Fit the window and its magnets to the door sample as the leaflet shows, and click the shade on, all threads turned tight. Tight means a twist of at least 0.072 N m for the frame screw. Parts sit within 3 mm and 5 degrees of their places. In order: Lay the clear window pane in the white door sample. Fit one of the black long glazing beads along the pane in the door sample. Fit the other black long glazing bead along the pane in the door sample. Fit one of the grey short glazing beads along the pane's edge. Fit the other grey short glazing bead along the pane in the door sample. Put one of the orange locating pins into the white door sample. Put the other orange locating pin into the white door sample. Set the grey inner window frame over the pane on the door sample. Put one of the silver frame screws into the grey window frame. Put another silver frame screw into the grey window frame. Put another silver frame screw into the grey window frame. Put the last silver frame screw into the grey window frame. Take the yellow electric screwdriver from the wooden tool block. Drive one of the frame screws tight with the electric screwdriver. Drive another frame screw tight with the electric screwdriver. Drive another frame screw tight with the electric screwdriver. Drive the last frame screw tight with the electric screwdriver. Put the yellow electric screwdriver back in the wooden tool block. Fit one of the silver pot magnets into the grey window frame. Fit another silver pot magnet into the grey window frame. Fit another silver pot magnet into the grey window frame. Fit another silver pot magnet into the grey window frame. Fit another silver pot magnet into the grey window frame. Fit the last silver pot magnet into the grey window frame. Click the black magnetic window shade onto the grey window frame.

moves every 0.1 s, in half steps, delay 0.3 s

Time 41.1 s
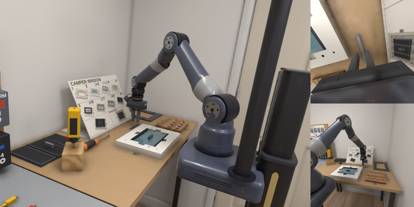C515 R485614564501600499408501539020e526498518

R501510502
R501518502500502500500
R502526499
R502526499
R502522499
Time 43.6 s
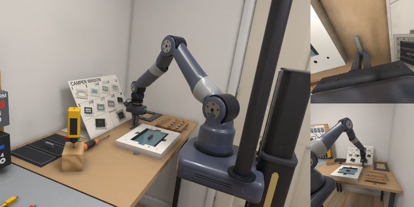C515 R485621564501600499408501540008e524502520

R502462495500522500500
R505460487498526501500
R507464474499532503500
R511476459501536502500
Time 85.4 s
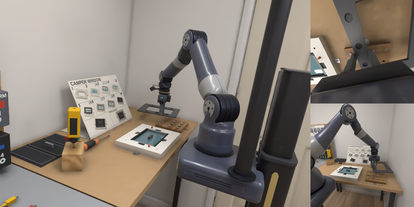C515 R524606585500600499519501598038e548492526

R507498428500462500500
R505496428502462499500
R508498429500462500500
R508498429500462500500
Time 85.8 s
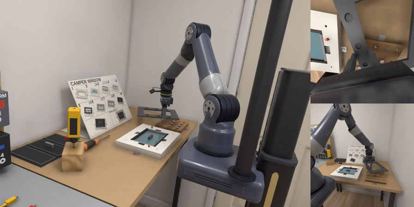C515 R526606570500600499490501599038e549485518

R507498428501462502500
R505498428501462502500
R505498428500462500500
R506498430500464500500
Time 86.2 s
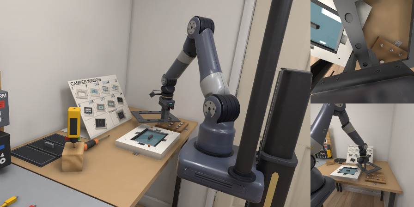C515 R527606554501600499461501592038e550479510

R508498429500464500500
R506498430498464501500
R506500430499462503500
R505502433501462502500
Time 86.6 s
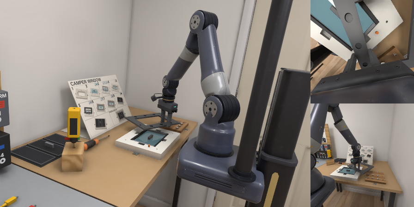C515 R528606537501600500433501574038e551474499

R506506439500466500500
R504508449498470501500
R503510465498476501500
R501510484501486502500
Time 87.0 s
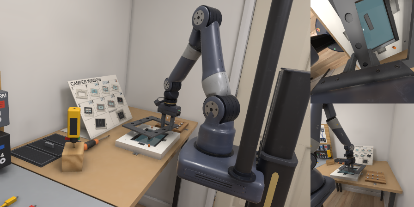C515 R529606523500600500416500555038e551471494

R502508495
hold
R500498500
hold
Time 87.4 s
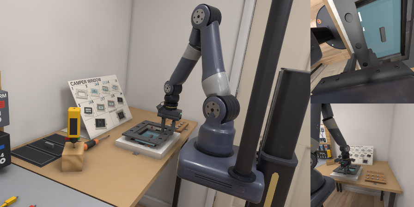C515 R529608515501600500408501539038e550471492

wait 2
R500500500
R499500503
hold
R500498500499500503500
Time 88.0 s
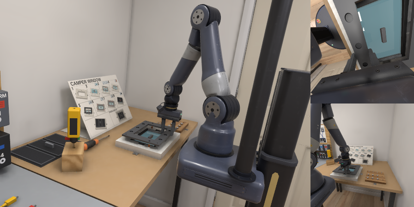C515 R529609515501600500408501539038e550471492

hold
hold
R500502500500498500500
R502506499
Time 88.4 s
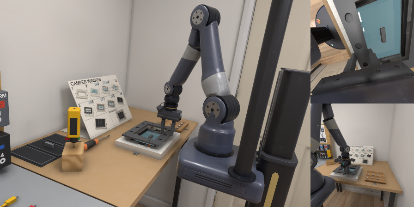C515 R529609516500600499408500539038e550472493

R500508500
R500508500
R500508500
R502508499
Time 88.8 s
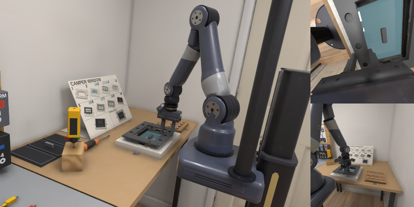C515 R529610515500600499407501538038e549472493

R500508500
R500508500
R500508500
R502508499
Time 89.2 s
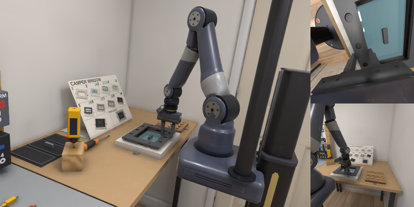C515 R529612516500600499407501538038e547473495

R500506500
R500502500
hold
hold
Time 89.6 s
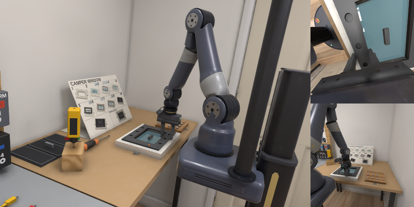C515 R529614516500600500407500538038e545475497

R500498500
hold
hold
hold
R500500500500500500516
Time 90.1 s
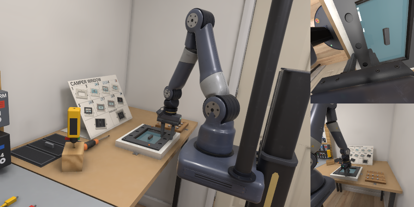C515 R529614516500600499407500538038e545475497

hold
hold
hold
R503496501
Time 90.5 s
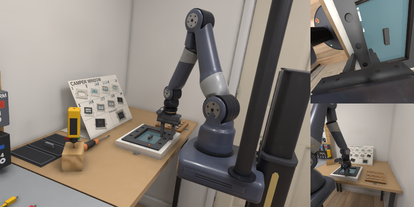C515 R529614516500600499407500538046e545475497

R503488501
R500480500500502500500
R500476500500506500500
R501478506500510500466
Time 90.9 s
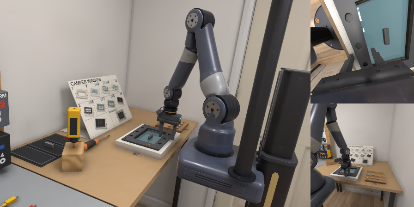C515 R529614516500600499407501538054e546474497

R499484521500518500500
R496488538500526500500
R493492553500532500500
R492496566500536500500
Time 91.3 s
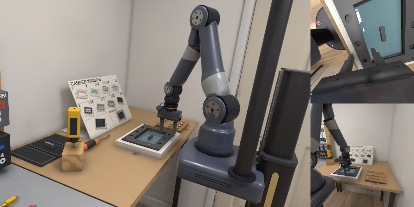C515 R529609517500600499410500543050e549472493

R492498571500538500500
R492498573500538500500
R491500572500538500500
R491500572500538500500
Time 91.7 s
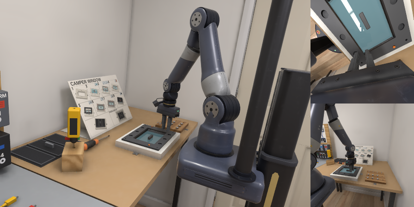C515 R527608531500600499426500567020e550474499

R492500573500538500500
R492500575502538499500
R492500573502538499500
R491500572500538500500
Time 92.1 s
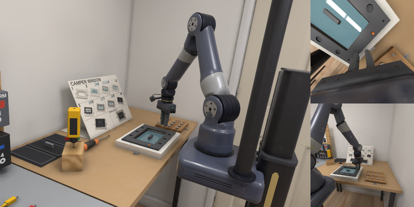C515 R526608545500600499446501584020e549477505

R492502571500538500500
R492504566500536500500
R493510557500534500500
R495514545502530499500
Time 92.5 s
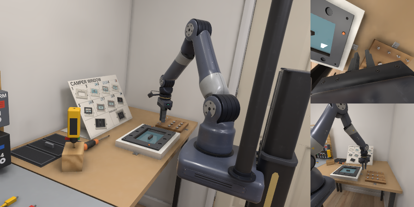C515 R524608561500600499472501596020e548482514

R497514526502520499500
R498512510500510500500
hold
R502500499
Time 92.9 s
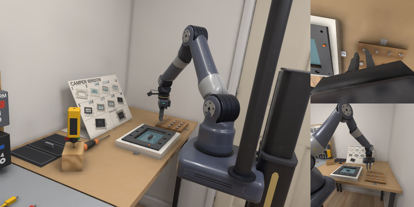C515 R522610573501600499496501600020e547489521

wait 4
R501498497
hold
hold
R502508499503502501500
R502518499
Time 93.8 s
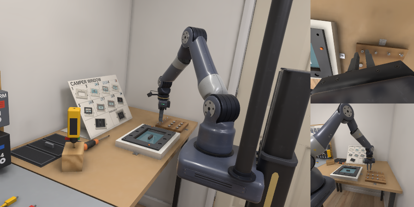C515 R522612574500600498499502600020e546490523

R500522500
R500520500
R500512500
hold
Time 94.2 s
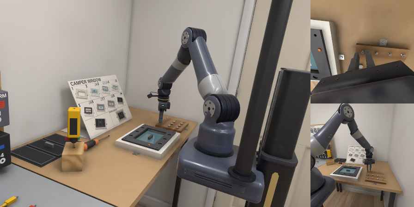C515 R522614573500600499500501600020e546491524

hold
R501498497500500500480
hold
hold
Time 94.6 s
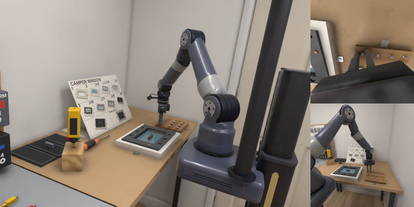C515 R522617574500600500500500600020e545492525

hold
hold
hold
R502486499
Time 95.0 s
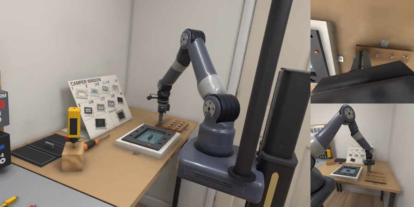C515 R522617573500600499500501600008e545492525

R502470499500502500500
R501454497500506500500
R504444494500510500500
R513450471500514500500
R524464444500518500500
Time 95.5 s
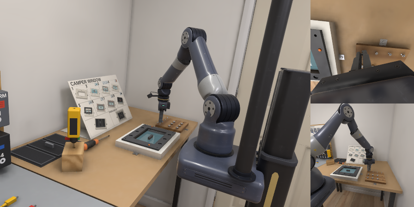C515 R522612573500600500501500600008e546491523

R533480421500522500500
R539490407500524500500
R541496402500522500500
R541500402498522501500
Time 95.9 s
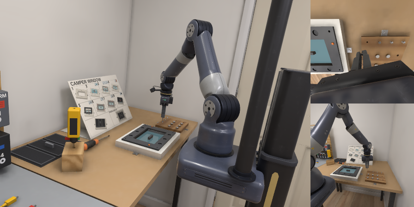C515 R526603565500600500513500599008e550483515

R539508407498520501500
R534514419500520500500
R521518447499514498500
R510518475497508499500
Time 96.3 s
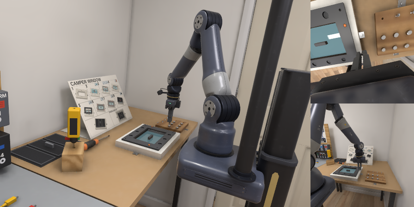C515 R534603544500600500530500595008e555474503

R505512491
R503504496500502500500
hold
hold
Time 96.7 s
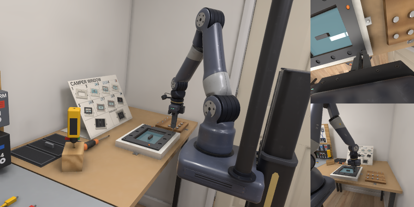C515 R538606534500600499538501592008e556472499

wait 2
R501500502
R499500503
hold
R500500500
hold
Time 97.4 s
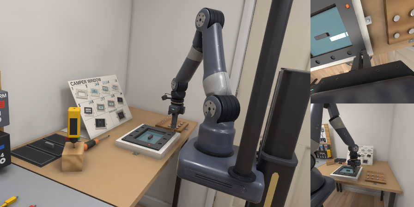C515 R538607534500600500539500592008e556473500

hold
R501502497
R500504496
R500506496
R501508497
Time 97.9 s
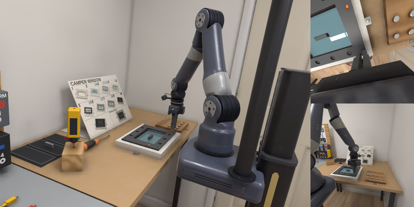C515 R538607534500600500539500592008e556473500

R500510500
R501510502
R501510502
R501510502
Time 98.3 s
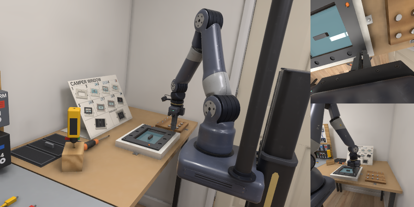C515 R538608534500600500539500592008e555473501

R500510500
R500510500
R500510500
R501506497498498501500
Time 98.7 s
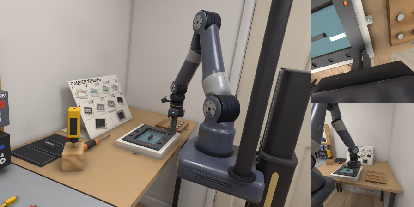C515 R538611534500600500539500592008e554475503

hold
hold
R500500500500500500500
hold
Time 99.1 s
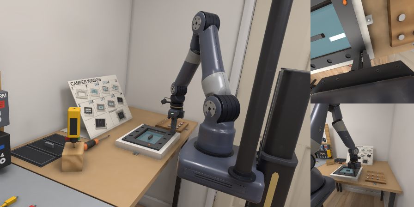C515 R538612534500600500538500593008e553476505

hold
hold
R500500500500500500512
hold
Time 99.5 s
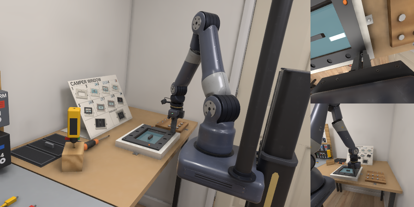C515 R538612534500600500538500593008e553476505

hold
hold
hold
R502492499
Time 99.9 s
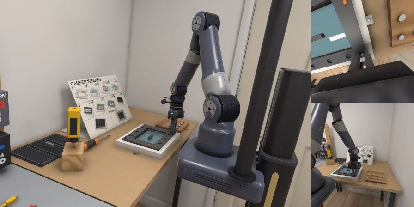C515 R538612534500600500538500593020e553476505

R501484497
R498482501
R497484508
R494488528
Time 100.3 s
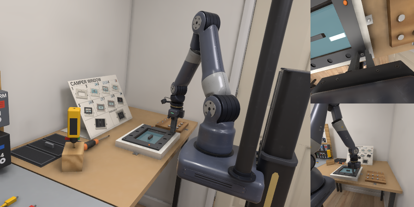C515 R538611534500600500538500593020e553475504

R489492550
R484496572
R479498588
R477500594
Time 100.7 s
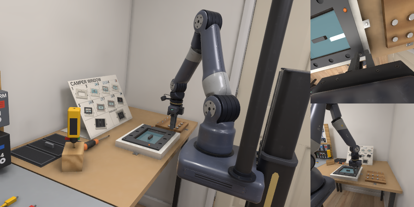C515 R537608538500600500538500593020e555474503

R478500596
R478500596500500500500
R478500596
R479504588
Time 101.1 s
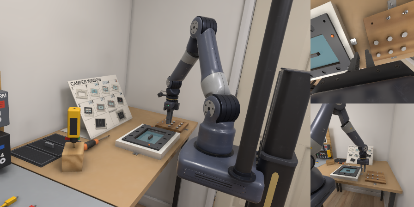C515 R533608558500600499538501593020e553479512

R481510579
R487514555
R494516529
R498512510
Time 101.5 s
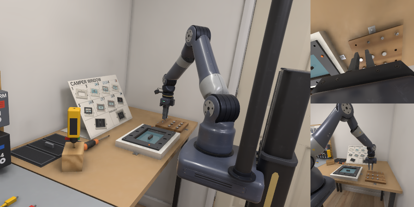C515 R528609578500600499538501593020e550488522

hold
hold
R500498500
hold
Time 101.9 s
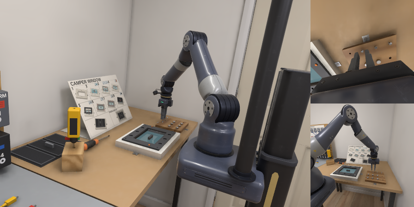C515 R527612584500600499538501593020e549494528

R502502499
R501510497
R501518497500502500500
R499522498
R502518499
R500508500
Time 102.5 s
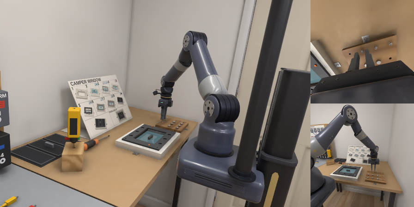C515 R527613584500600499538501593020e548494528

hold
hold
R502500499500500500480
hold
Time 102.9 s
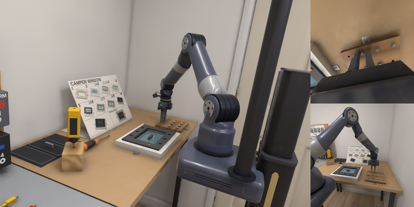C515 R527617584500600499539501592020e548496530

hold
R501498497
hold
hold
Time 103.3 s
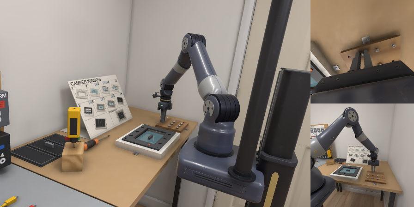C515 R527617584500600499539501592009e548497530

hold
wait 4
R501484497
R501468497
R501454497
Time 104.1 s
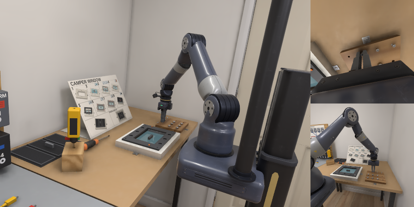C515 R527617584500600499539501592008e548497530

R497446495
R481450476
R465464451
R449480429
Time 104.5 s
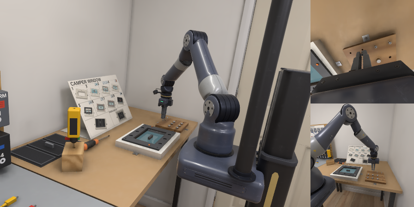C515 R527609584500600499539501592008e549493527

R441490417
R436496411
R440500414
R442508419
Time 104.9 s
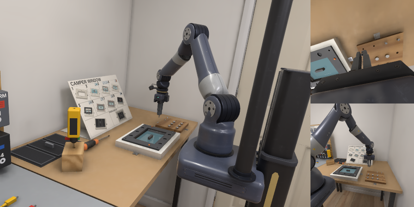C515 R518603572501600499539500592008e547487519

R449514429
R467520452
R484518477
R496512493
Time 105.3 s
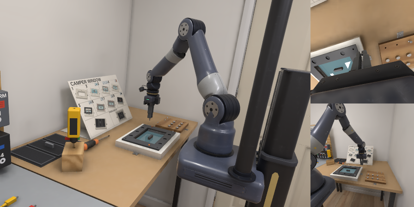C515 R505604554501600500539500592008e540483510

hold
hold
R500498500
hold
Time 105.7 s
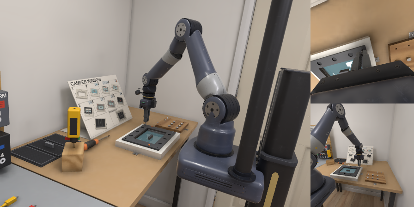C515 R501607550501600499539501592008e536484508

R500502500
R500504500500498500500
R502506499
R502508499
R502510499
R502510499
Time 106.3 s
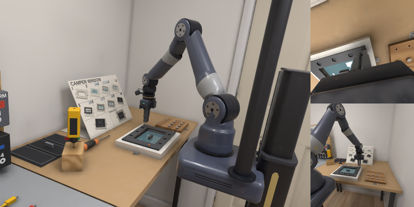C515 R501608550501600499538501592008e536484509

R502510499
R502510499
R502510499
R502510499
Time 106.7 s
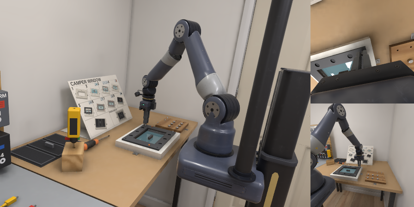C515 R501610550501600499538501592008e535485509

R502508499
hold
hold
R501500497500500500512
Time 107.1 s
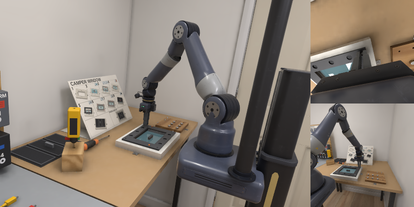C515 R501612550501600499538501592008e534487511

hold
R502500499
hold
R500494500
